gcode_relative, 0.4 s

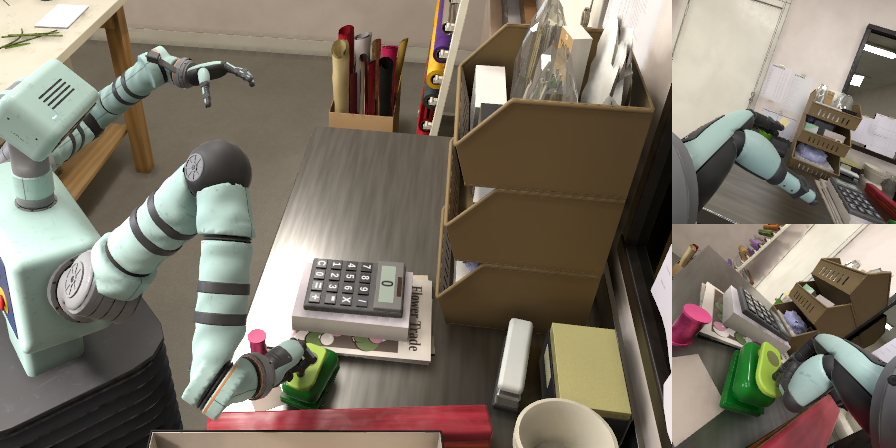R 266 -486 75, 38 6 -92, 91 14 39, 0, tips 18 37 67, 15 40 105, 5 36 63. L 477 88 255, -8 -97 -24, -94 16 -32, 81, tips 13 10 103, 18 -89 104, 3 -89 105. Camera -102 -1098 951, 45 63 -63, 81 -58 0

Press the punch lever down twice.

T1 G91 G1 X0.8 Y-0.3 Z19.5 A0.3 B1.0 C-0.1 S0.0
T2 G91 G1 X1.0 Y-1.2 Z-0.3
